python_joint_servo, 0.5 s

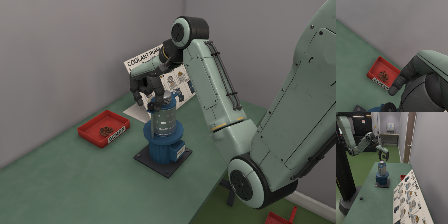R joints 24 5 125 16 -96 -21, 527 -119 266, 0 0 -100, 100 7 0, 26, tips 14 22 149, 20 82 150, 8 52 89, -14 49 80. Torso joints 755. Camera 85 327 678, 51 -63 -58, -77 -63 1
arm.servo_j([0.418, 0.082, 2.180, 0.283, -1.674, -0.372])
arm.gripper.move(0.026)
arm.move_thumb(0.014, 0.022, 0.149)
arm.move_index(0.020, 0.082, 0.150)
arm.move_middle(0.008, 0.052, 0.089)
arm.move_ring(-0.014, 0.049, 0.080)
torso.move(0.755)

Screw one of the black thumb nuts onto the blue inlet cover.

arm.servo_j([0.473, 0.044, 2.222, 0.318, -1.687, -0.408])
arm.gripper.move(0.018)
arm.move_thumb(0.021, 0.031, 0.149)
arm.move_index(0.020, 0.081, 0.150)
